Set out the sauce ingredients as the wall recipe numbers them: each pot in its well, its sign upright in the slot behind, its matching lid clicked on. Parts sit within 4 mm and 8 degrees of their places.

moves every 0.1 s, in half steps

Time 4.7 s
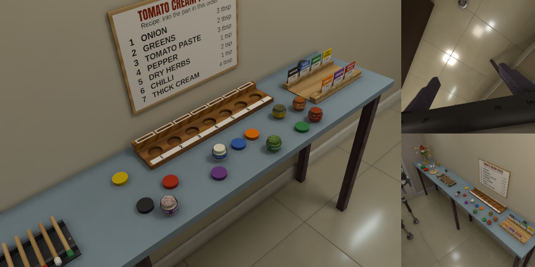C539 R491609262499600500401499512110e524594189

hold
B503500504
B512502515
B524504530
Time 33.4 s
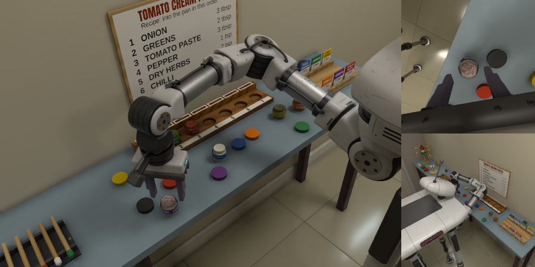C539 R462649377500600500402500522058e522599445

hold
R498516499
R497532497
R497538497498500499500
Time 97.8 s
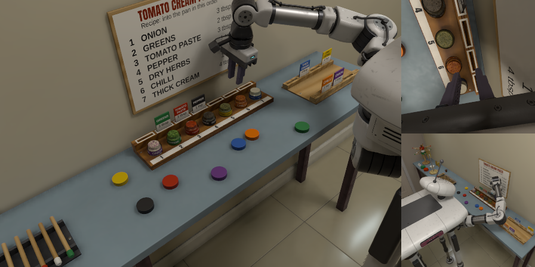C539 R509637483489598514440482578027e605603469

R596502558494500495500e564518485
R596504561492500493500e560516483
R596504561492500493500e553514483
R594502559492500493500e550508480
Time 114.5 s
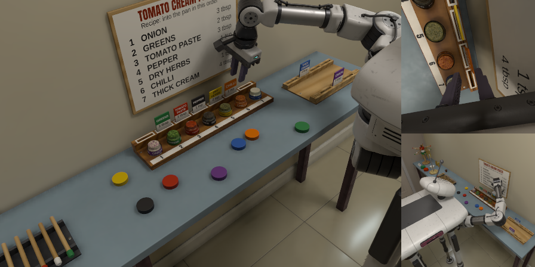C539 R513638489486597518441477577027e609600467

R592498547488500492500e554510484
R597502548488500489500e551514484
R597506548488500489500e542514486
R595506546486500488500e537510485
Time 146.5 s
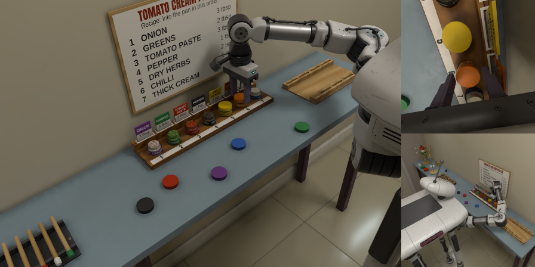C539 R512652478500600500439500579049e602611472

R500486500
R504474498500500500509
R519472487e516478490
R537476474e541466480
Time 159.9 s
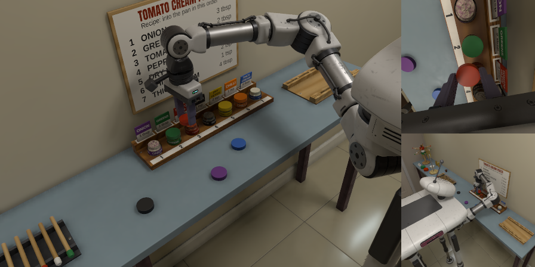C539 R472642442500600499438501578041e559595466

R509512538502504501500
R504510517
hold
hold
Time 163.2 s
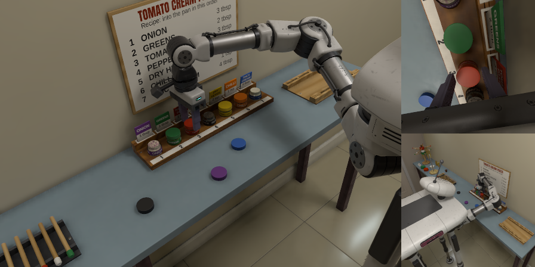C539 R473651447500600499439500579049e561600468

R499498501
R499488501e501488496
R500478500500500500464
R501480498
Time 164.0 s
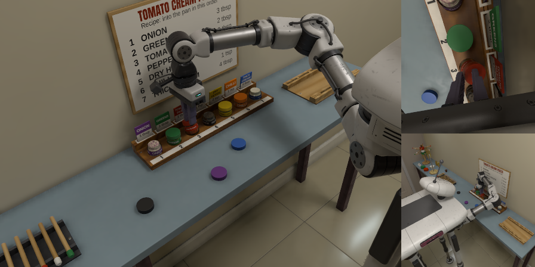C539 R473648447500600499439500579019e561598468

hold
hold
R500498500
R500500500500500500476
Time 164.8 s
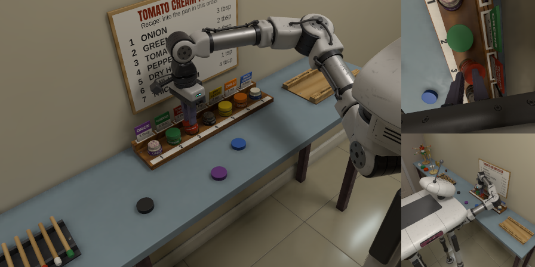C539 R473648446500600499439500579016e561598468

R499498501
hold
hold
hold
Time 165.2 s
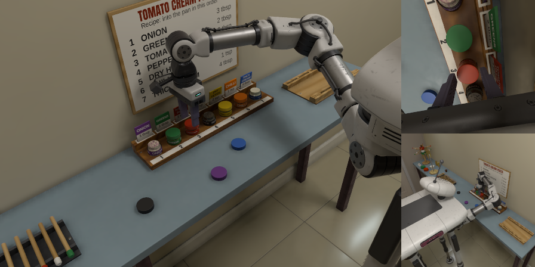C539 R473648447500600499439500579049e561598468

hold
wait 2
R502510501
R502520501
R500520500
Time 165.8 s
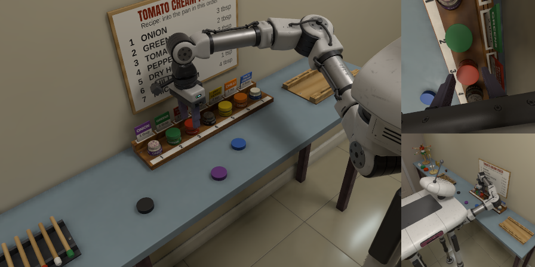C539 R473650447500600499439500579049e561599468

R498512499
hold
R500502500
R500500500500500500460
R500500500500500500460
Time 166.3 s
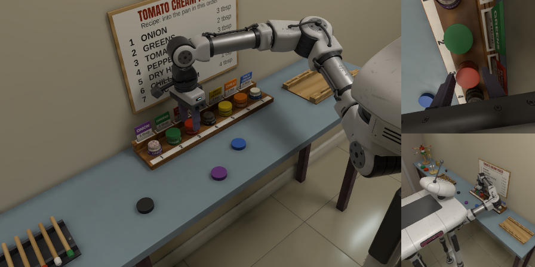C539 R473651447500600499439500579049e561600468

R500500500500500500460
hold
R500500500500500500460
R500500500500500500490
R500498500500500500490
R500492500500500500490
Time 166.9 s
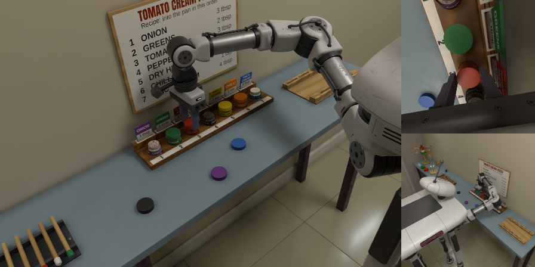C539 R473651447500600499439500579041e561600468

R500486500
R500488500
hold
hold
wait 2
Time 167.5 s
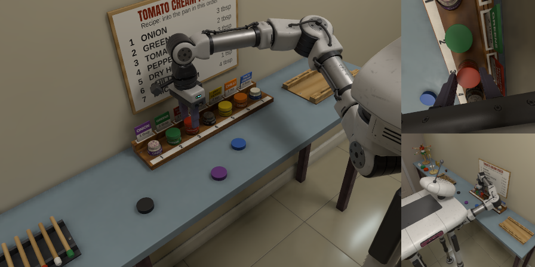C539 R473650447500600499439500579041e561599468

hold
R496504499
R491510498501500498510
R491508498501500498508
hold
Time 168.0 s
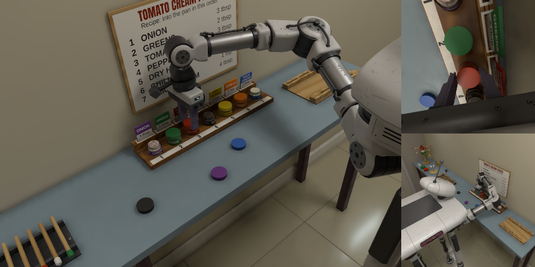C539 R472651446501600500439501579041e560600468

R496500499500500503500
hold
hold
R500498503
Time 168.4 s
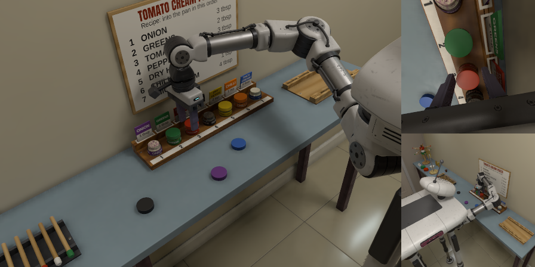C539 R471651446500600500439500579049e559600468

R500490503
R501482501500500500464
R506484500
R509492502
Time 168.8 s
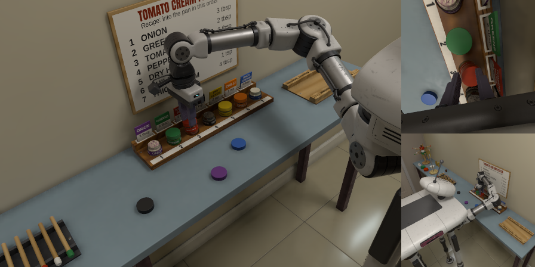C539 R472648446500600500439500579021e560599468

R507498504
R503502503
R500508500e501496499
R500516500
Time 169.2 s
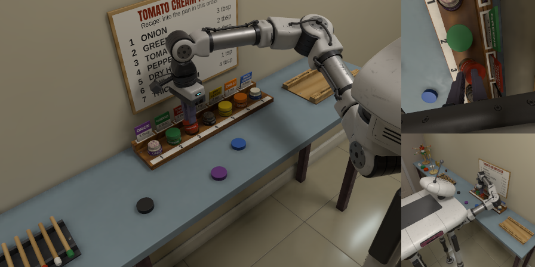C539 R473648447500600500439500579013e561598468

R500528503
R500542506
R500558506
R499570510
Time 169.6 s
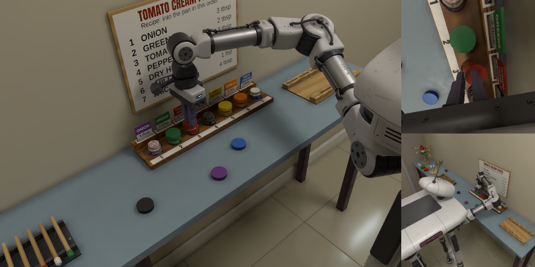C539 R473649445499600500439499579013e561599468

R497570513
R491560519
R493510505499500499500
hold
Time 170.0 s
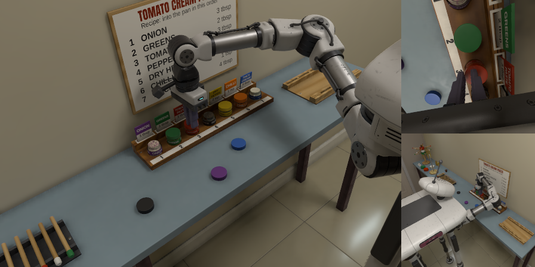C539 R474649444501600499439502579012e561599468

hold
hold
hold
R499508504
R500506503
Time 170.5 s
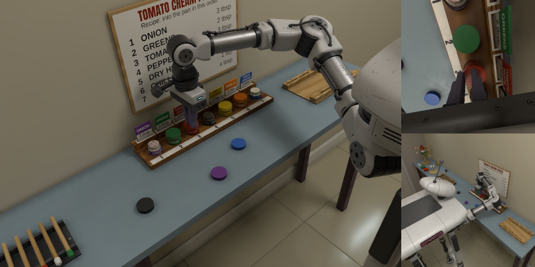C539 R474649444500600499439501579013e561599468

hold
R500504500
R500502500
R499502502
R496504510
R494502519502500501500
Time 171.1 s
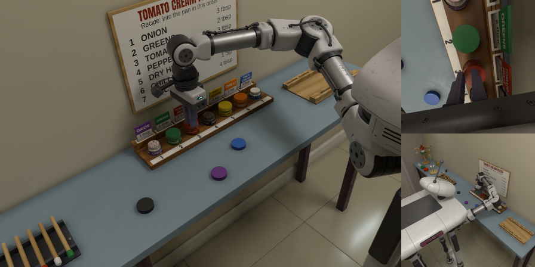C539 R474649445500600499439501579013e561599468

R495496514
R498490506500500500536
hold
hold
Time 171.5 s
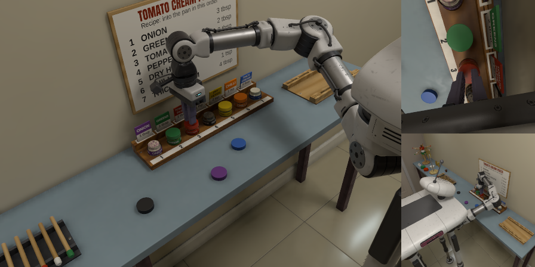C539 R473648447500600499439501579013e561599468

hold
R500500500
hold
hold
hold
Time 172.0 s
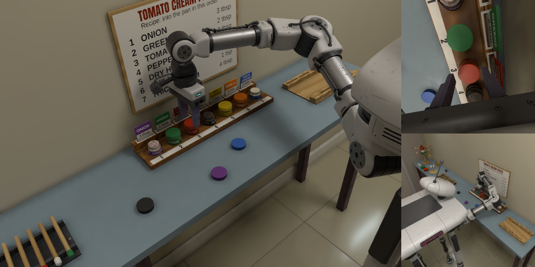C539 R473648447500600499439501579049e561599468

R500512500
R499522502e502500501
R499520502500502500500
R500510500
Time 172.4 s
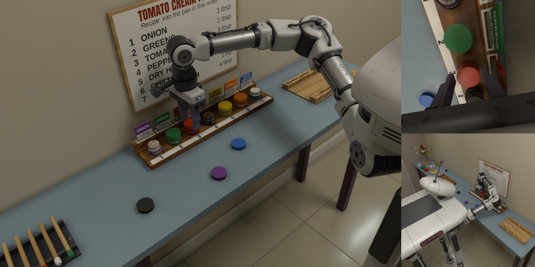C539 R473651447500600499439501579049e561599468

hold
hold
R500500500500500500460
R500500500500500500460
R500502500500500500460
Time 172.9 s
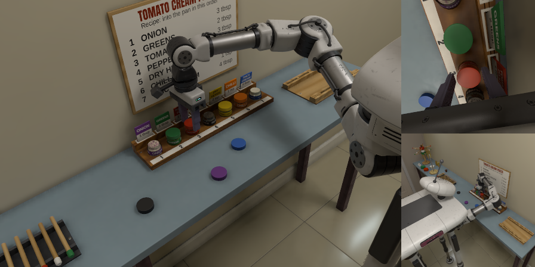C539 R473652447500600499439501579045e561600468

hold
R500500500500500500490
R500500500500500500490
R500500500500500500490
R500494500
R500486500
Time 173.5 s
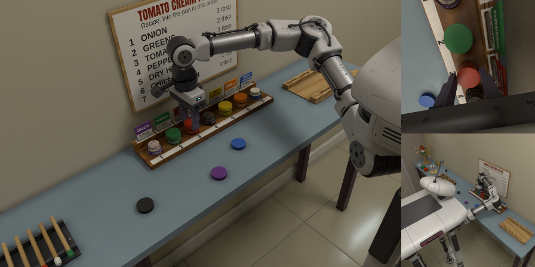C539 R473651447500600499439501579041e561599468

hold
R500494500
hold
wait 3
R500506500
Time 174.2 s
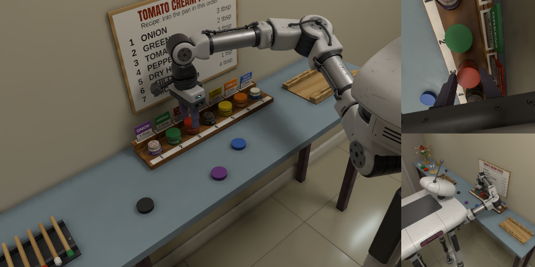C539 R473650447500600499439501579041e561599468

R500514500500500500510
R500512500500500500508
hold
hold
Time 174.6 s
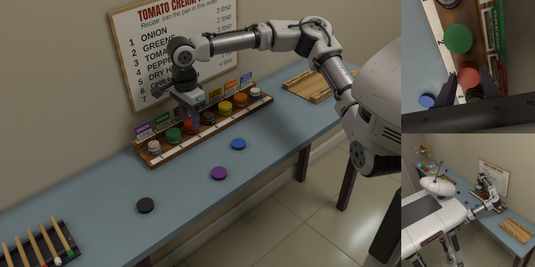C539 R473652447500600499439501579041e561600469

hold
hold
R500498500
R500488500
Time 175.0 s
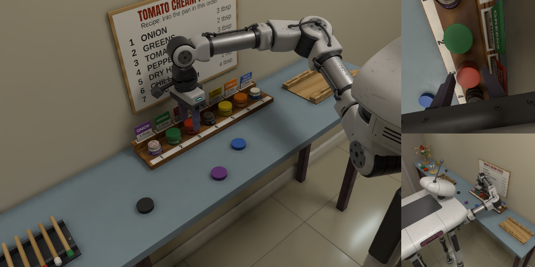C539 R473651447500600499439501579049e561600468

R501476496500498500509
R509472478500490500500
R519476458500480500500
R530484439500472500500
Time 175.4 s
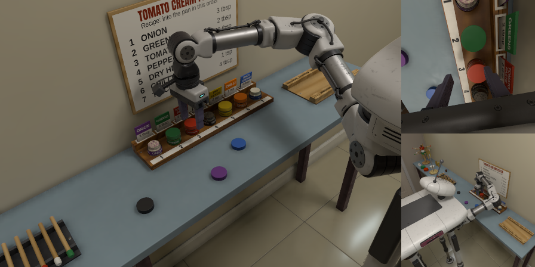C539 R475646441500600499432500573058e562598468

R534490426500466500500e505490497
R536496423500464500500e504494498
R535500424500464500500e500496497
R534502426500462500500
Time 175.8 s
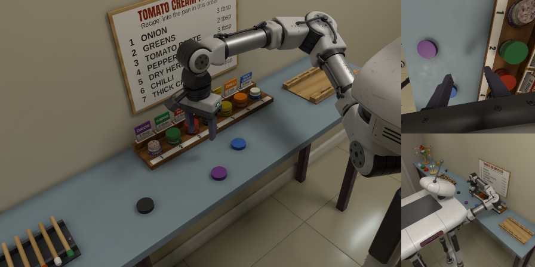C539 R483646425500600500415500553058e563597468

R534502426500462500500
R534506426498464499500
R534516426498466499500
R528530434500470500500
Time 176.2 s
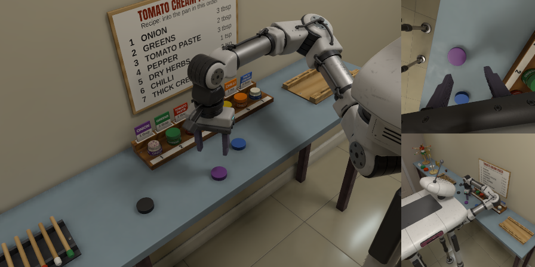C539 R490648409500600500404500530058e560598467

R522540450500476500500e482510500
R512540471499486499500
R506532487
R503518497
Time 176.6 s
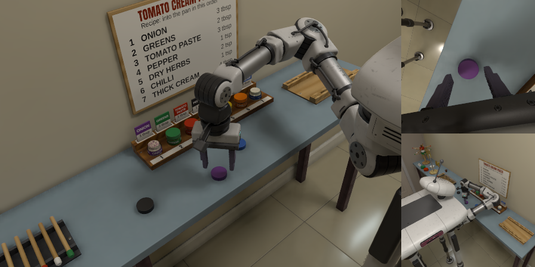C539 R492655404501600500402501521058e557600468

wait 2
R500500500
R500504500
R498520499
R498536499500500500460
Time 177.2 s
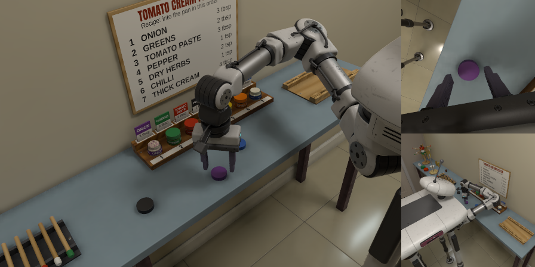C539 R492657404501600500402501522058e557601468

R498532499502500501460
R498516499500500500460
hold
R499500502500500500460
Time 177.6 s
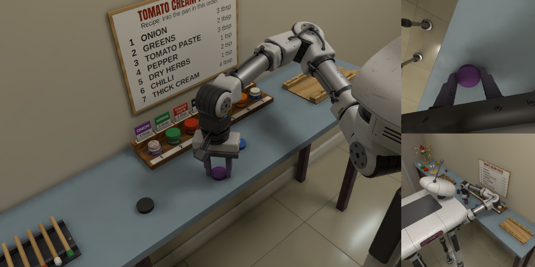C539 R492662404501600500402501522041e556603468

R500500500502500501490
R500500500500500500490
R500500500500500500490
hold
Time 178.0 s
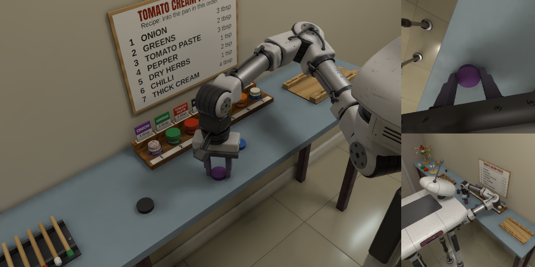C539 R492662404500600500402500521041e556603468

hold
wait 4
R500496500
R500486500500502500500
R497466503500508500500
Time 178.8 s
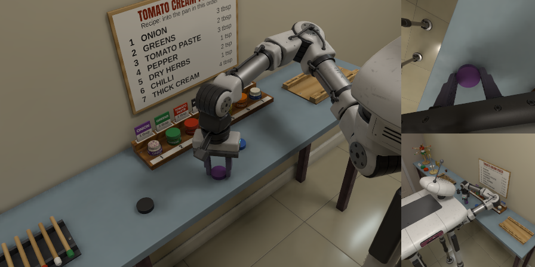C539 R492660404500600500402500522041e556602468

R490450505500514500500
R477440511500522500500e498466485
R460438518500528500500e493462481
R442448529500532500500e483470480
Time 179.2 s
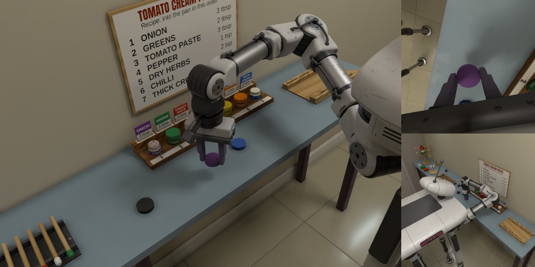C539 R489650405500600500406500533041e556596465

R429464536500536500500e472480481
R418480542500538500500e462486480
R413488544500538500500
R409492545502540501500
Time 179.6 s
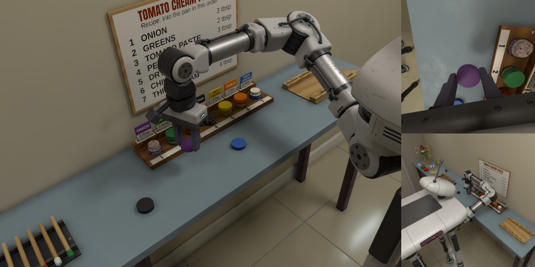C539 R471643414501600499419501559041e548593461

R408494547502540501500
R407498548502534501500
R412504545502528501500e444508469
R434510532502518501500
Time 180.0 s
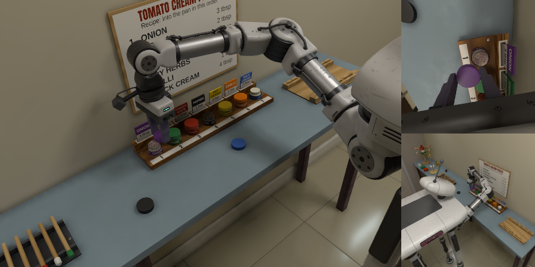C539 R454642422500600499435501576041e537595455

R462512519
R484510510
R495506503
hold
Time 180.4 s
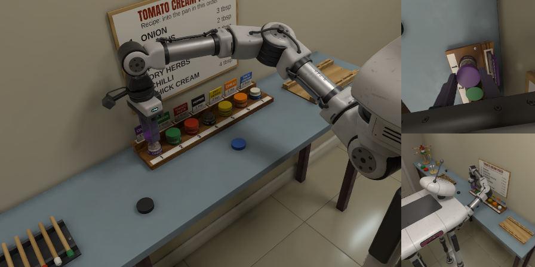C539 R447643426500600500439500580041e533596454

hold
hold
hold
R500518500
R500534500
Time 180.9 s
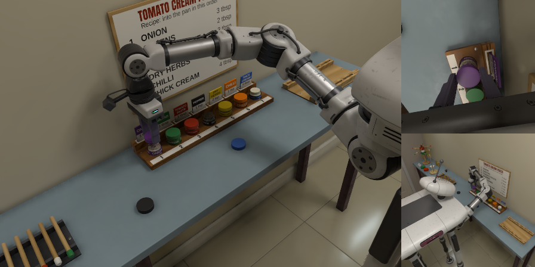C539 R447645426499600500439500579041e533597454

R500536500
R500526500
R500520500
R500518500
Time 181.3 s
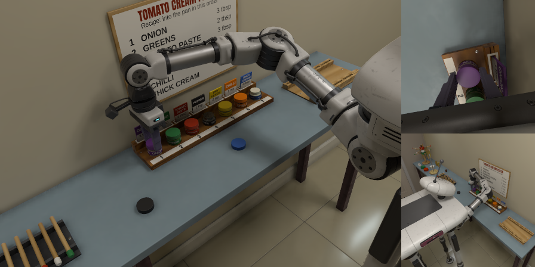C539 R447651426500600500439500579041e533600455

R500518500
R500524500e502504501
R500532500
R500538500
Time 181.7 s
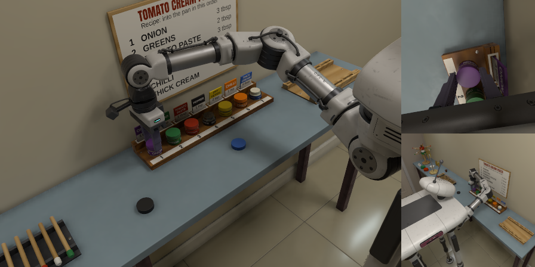C539 R447651426499600500439499580041e533600455

R500540500
R502536501
R502524501
R502508501
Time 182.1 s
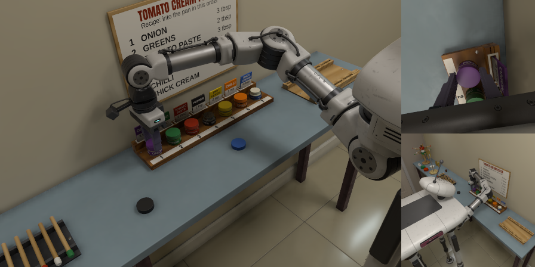C539 R447651426499600500439499580041e533600455

R500496500
R500488500
R500488500
hold
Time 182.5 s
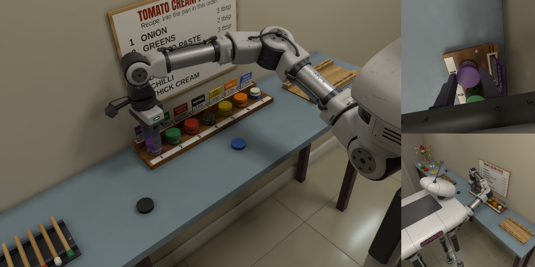C539 R447650426500600500439500579041e533599455

R500498500
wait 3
R500506500
R500512500500500500510
R500510500500500500508
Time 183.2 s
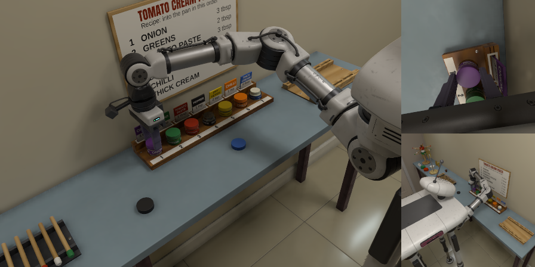C539 R447651426500600500439500579041e533600455

hold
hold
hold
hold
hold
